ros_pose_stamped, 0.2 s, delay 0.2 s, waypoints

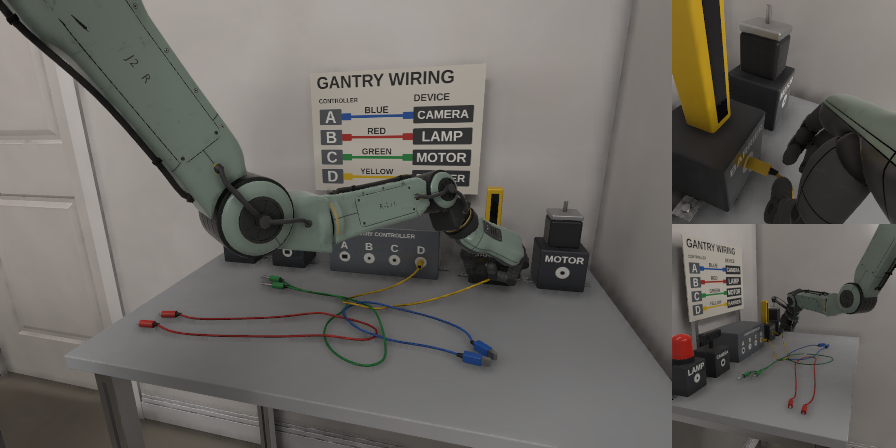R 635 -447 42, 42 2 -91, 6 -100 1, 8, tips 22 37 128, 24 76 130, 8 53 89, -13 48 80. Base. Camera -196 -396 398, 90 31 -29, 32 -95 -3
pose: {position: {x: 0.6349, y: -0.4466, z: 0.0423}, orientation: {x: -0.976, y: -0.030, z: -0.218, w: 0.003}}
gripper: {position: 0.0080}
thumb: {thumb_x: 0.0225, thumb_y: 0.0371, thumb_z: 0.1283}
index: {index_x: 0.0238, index_y: 0.0757, index_z: 0.1303}
middle: {middle_x: 0.0083, middle_y: 0.0527, middle_z: 0.0891}
ring: {ring_x: -0.0133, ring_y: 0.0481, ring_z: 0.0796}
base: {forward: 0.0000, left: 0.0000, turn_left: 0.000}

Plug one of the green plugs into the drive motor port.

pose: {position: {x: 0.6137, y: -0.4487, z: 0.0793}, orientation: {x: -0.975, y: -0.030, z: -0.218, w: 0.004}}
gripper: {position: 0.0136}
thumb: {thumb_x: 0.0225, thumb_y: 0.0331, thumb_z: 0.1283}
index: {index_x: 0.0228, index_y: 0.0790, index_z: 0.1303}
middle: {middle_x: 0.0082, middle_y: 0.0527, middle_z: 0.0893}
ring: {ring_x: -0.0133, ring_y: 0.0481, ring_z: 0.0797}
base: {forward: 0.0002, left: 0.0000, turn_left: 0.001}
